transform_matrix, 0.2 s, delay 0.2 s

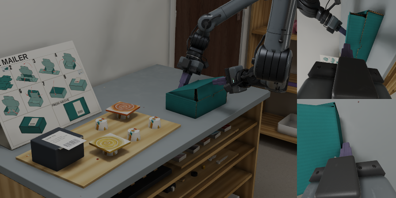R 551 34 897, 5 50 -86, 100 0 5, 0. L 375 52 967, 92 -19 -34, -34 7 -94, 0. Base. Camera -485 1524 1548, 59 -72 -36, -77 -63 1
right matrix: -0.024 0.999 0.046 0.551 0.865 -0.002 0.502 0.034 0.501 0.052 -0.864 0.897; gripper: 0.000
left matrix: -0.202 -0.337 0.920 0.375 -0.979 0.069 -0.190 0.052 0.001 -0.939 -0.344 0.967; gripper: 0.000
base: 0.000 0.000 0.000

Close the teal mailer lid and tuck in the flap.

right matrix: -0.024 0.999 0.047 0.552 0.865 -0.003 0.501 0.034 0.501 0.053 -0.864 0.898
left matrix: -0.211 -0.588 0.781 0.416 -0.978 0.125 -0.169 0.050 0.002 -0.799 -0.601 0.966
